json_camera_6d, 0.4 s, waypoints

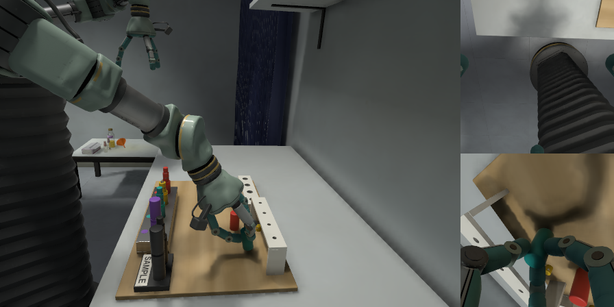R 30 162 572, 47 81 36, -55 -5 83, 18, tips 0 -16 146, 15 8 146, -15 9 145. L -302 -308 964, -4 94 33, 61 29 -74, 142, tips 0 82 147, 71 -41 147, -71 -41 147. Base. Camera 400, 4 -94 -33
{"right": {"position": [0.030, 0.162, 0.572], "rotation": [-0.688, 0.590, -0.423, -0.551, -0.046, 0.833], "gripper": 0.018, "thumb": [0.000, -0.016, 0.146], "index": [0.015, 0.008, 0.146], "middle": [-0.015, 0.009, 0.145]}, "left": {"position": [-0.302, -0.308, 0.964], "rotation": [0.792, -0.169, 0.587, 0.609, 0.286, -0.740], "gripper": 0.142, "thumb": [0.000, 0.082, 0.147], "index": [0.071, -0.041, 0.147], "middle": [-0.071, -0.041, 0.147]}, "base": [0.000, 0.000, 0.000]}

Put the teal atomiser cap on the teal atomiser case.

{"right": {"position": [-0.048, 0.097, 0.580], "rotation": [-0.683, 0.589, -0.432, -0.558, -0.040, 0.829], "gripper": 0.003, "thumb": [0.000, -0.006, 0.141], "index": [0.001, 0.000, 0.138], "middle": [-0.003, 0.001, 0.139]}, "left": {"position": [-0.303, -0.308, 0.964], "rotation": [0.792, -0.170, 0.587, 0.609, 0.285, -0.740], "gripper": 0.142, "thumb": [0.000, 0.082, 0.147], "index": [0.071, -0.041, 0.147], "middle": [-0.071, -0.041, 0.147]}, "base": [0.000, 0.000, 0.000]}
